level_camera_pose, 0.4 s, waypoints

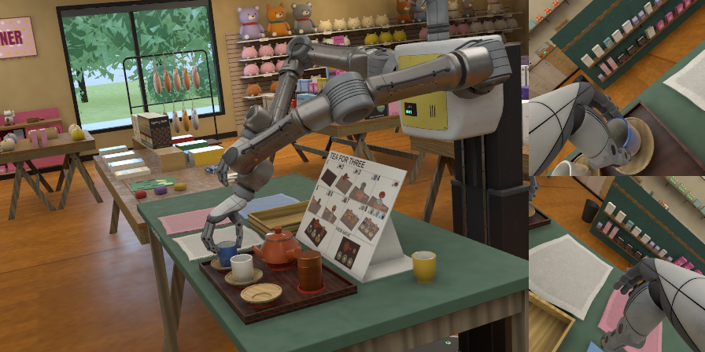R -140 429 1934, 0 100 0, -93 0 -38, 77, tips 11 4 134, 25 97 136, 7 97 136, -11 98 132. L -166 513 1490, -1 100 0, 97 1 24, 49, tips 13 -16 134, 25 -79 136, 7 -83 135, -11 -76 131. Base. Camera 593, -2 21 98, 99 11 0
R465607733500600500407500462077t500500500i500500500m500500500r500500500 L458628623499600500597501524049t500500500i500500500m500500500r500500500 B500500500

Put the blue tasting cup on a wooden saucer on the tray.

Rr500499500 L458629623499600500597501524035t500482497i499511498m500505499r499501500 B501500500
